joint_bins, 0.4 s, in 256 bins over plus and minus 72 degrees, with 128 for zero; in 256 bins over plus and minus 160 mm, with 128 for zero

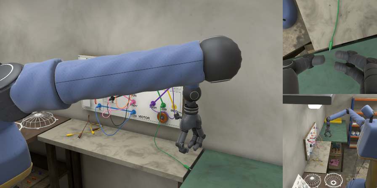R joints 118 66 -130 105 -73 6 144, 678 -550 919, 0 -1 -100, 95 -30 0, 21, tips 0 -22 158, 15 20 160, -15 21 160. Torso joints 698. Base. Camera -398 -933 1526, 83 48 -29, 50 -87 -1

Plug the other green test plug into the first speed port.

117 125 131 127 135 122 131 34 128 128 128 128 128 128 128 128 128 128 128 128 128
